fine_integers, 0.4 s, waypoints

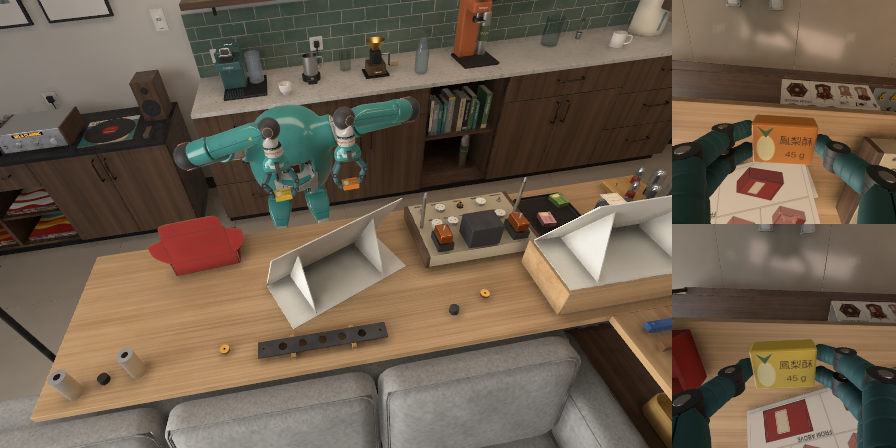R 459 -67 1029, 14 2 -99, -2 100 2, 54, tips 0 -35 146, 12 35 147, -12 35 146. L 459 176 1022, 13 1 -99, 4 100 2, 54, tips 0 35 145, 12 -35 147, -12 -35 146. Base. Camera 1543 -54 1854, -72 11 -68, 21 98 -7
45923,-6710,102903,-324,30022,256,5355,0,-3549,14550,1152,3525,14660,-1152,3507,14647,45864,17566,102212,573,30059,233,5358,0,3550,14514,1152,-3499,14661,-1152,-3536,14639,0,0,0

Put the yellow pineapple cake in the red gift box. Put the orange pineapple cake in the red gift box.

45906,-6680,102895,-325,30022,255,3883,0,-2692,14348,1151,2773,14558,-1152,2743,14548,45861,17596,102223,572,30059,231,3870,0,2678,14396,1151,-2766,14560,-1152,-2864,14554,-770,-5907,-30
